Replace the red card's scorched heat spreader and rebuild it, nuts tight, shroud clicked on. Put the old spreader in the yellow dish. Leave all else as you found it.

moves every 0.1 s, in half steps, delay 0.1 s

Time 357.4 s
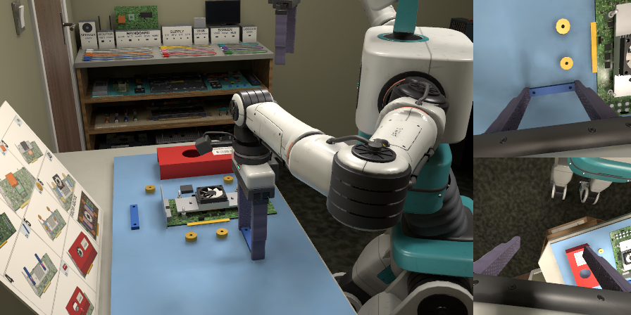C524 R531569558500600500474500403128e581515612 L507631443500600500477500597089e539565375

hold
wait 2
L500492500
L500484500
L500474500e502490499
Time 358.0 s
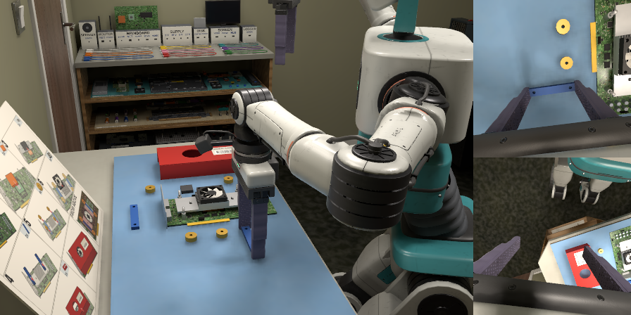C524 R531569558500600500474500403128e581515612 L507630443500600500477500597089e539564375

L500466500e500486500
L500458500
L499454503
L499462513
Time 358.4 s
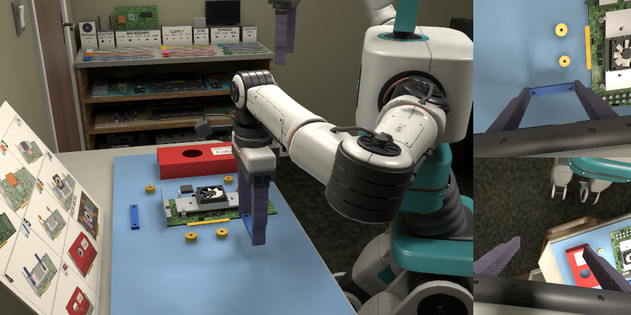C524 R531569558500600500474500403128e581515612 L507621444500600500477500597089e538562376

L496474529
L493486554
L492496574
L490500585e430468563
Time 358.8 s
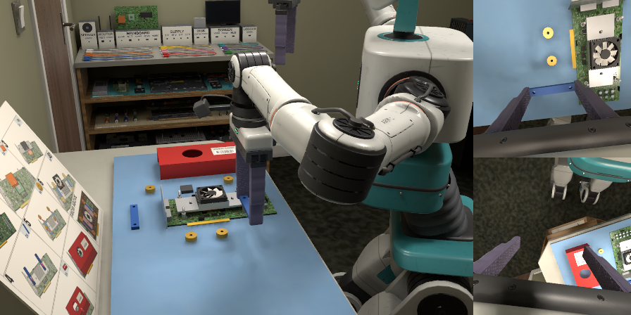C524 R531569558500600500474500403128e581515612 L506617455501600500477501597089e527557383

L489500590
L489500588
L490502581
L493510560
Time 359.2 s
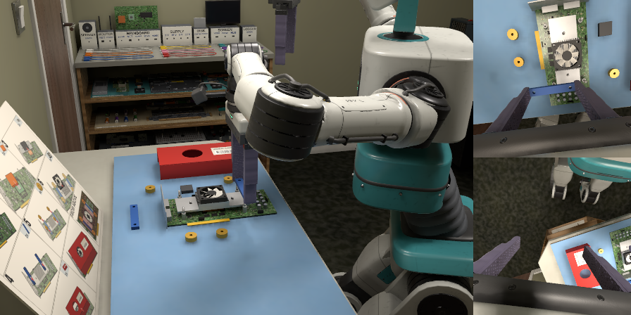C524 R531569558500600500474500403128e581515612 L504617474501600499477501597089e513552400

L496518540
L496514519
hold
hold
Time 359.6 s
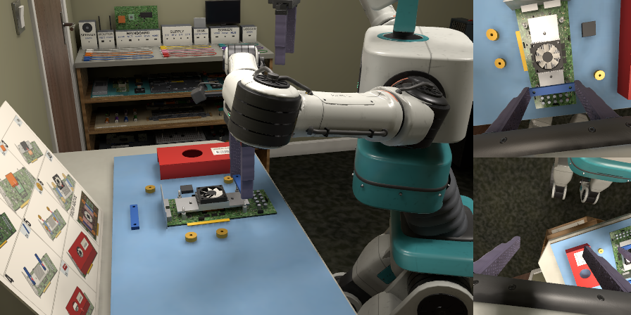C524 R531569558500600500474500403128e581515612 L503620479500600500477500597089e510552404

hold
L501514502
L503526501
L502528499
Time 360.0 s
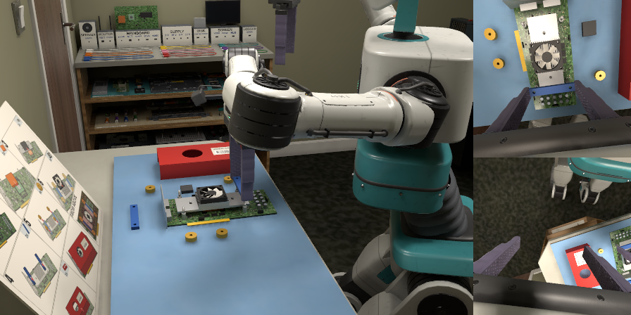C524 R531569558500600500474500403128e581515612 L503623479500600500477500597089e510553404

L500524500
L500518500
L500510500
L500504500
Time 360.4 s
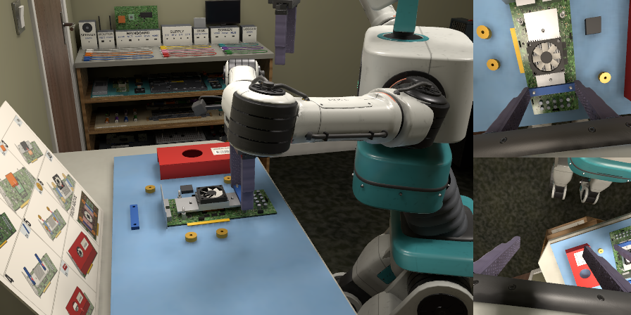C524 R531569558500600500474500403128e581515612 L503627479500600500477500597089e509555404

hold
hold
L500502500500500500516
hold
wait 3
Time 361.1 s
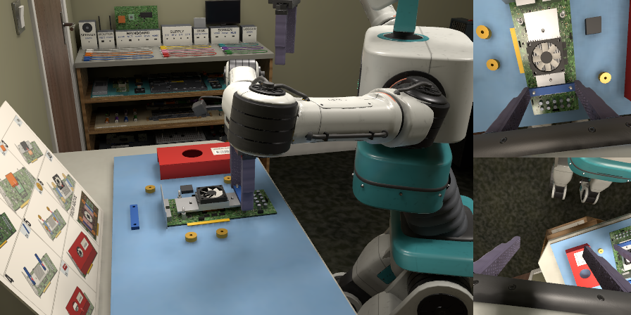C524 R531569558500600500474500403128e581515612 L503627479500600500477500597105e509555404

hold
L500496500
L500488500
L500476500
